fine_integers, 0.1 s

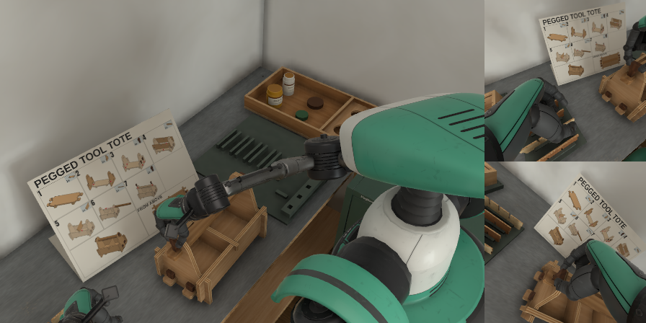R 455 133 216, -2 4 -100, 100 8 -1, 8, tips 18 30 124, 18 61 125, 6 45 62, -10 42 56, -22 41 51. L 439 336 194, -9 -49 -86, -98 17 0, 20, tips 15 -22 124, 15 -71 125, 6 -44 74, -10 -40 66, -21 -39 60. Base. Camera -96 566 1131, 45 -55 -70, -77 -63 0
45464,13347,21566,-21075,-22788,-275,789,1825,3019,12390,1761,6127,12488,626,4489,6240,-1009,4241,5610,-2174,4134,5115,43886,33559,19373,17346,-20682,4656,2033,1535,-2219,12398,1517,-7136,12510,633,-4368,7434,-977,-4038,6581,-2144,-3907,5969,0,0,0

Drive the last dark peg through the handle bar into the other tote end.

45480,13347,21554,-21085,-22788,-257,0,1968,5015,11692,1936,4199,11727,626,4491,6233,-1057,4194,5655,-2133,4134,5116,43879,33573,19349,17347,-20681,4658,1990,1567,-2178,12398,1509,-7104,12505,615,-4305,7400,-981,-4049,6572,-2082,-3943,5875,-3,0,0
